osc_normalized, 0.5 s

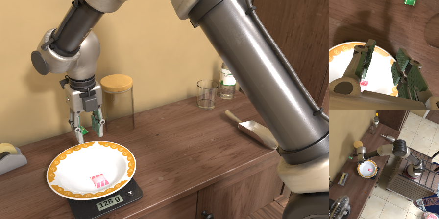R 436 -669 97, 1 -9 -100, -100 -7 0, 44. Camera 614 39 570, -45 -74 -50, -86 51 1

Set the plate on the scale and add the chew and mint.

[-0.118, -0.650, -0.091, -0.145, -0.007, 0.032, 0.22]
